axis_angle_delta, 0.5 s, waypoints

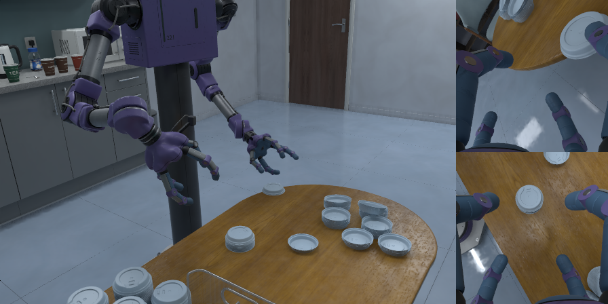R 581 -324 255, 20 55 -81, 47 -78 -42, 119, tips 0 -69 179, 70 0 179, 0 70 179, -70 0 179. L 363 262 70, 93 -7 -36, -9 -100 -3, 178, tips 0 98 179, 48 0 183, 0 -100 179, -44 0 182. Camera 1446 -919 734, -72 60 -35, 65 76 -5

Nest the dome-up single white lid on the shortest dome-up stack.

right position: 0.0 0.0 0.0; gripper: 12.0; thumb: 0.0 0.0 0.0; index: 0.0 0.0 0.0; middle: 0.0 0.0 0.0; ring: 0.0 0.0 0.0
left position: -5.2 -6.0 0.7; rotation: -0.25 -0.69 -0.68 17.5; gripper: 17.9; thumb: 0.0 0.1 0.0; index: -0.6 0.0 -0.1; middle: 0.0 0.0 0.0; ring: 0.6 0.0 -0.1
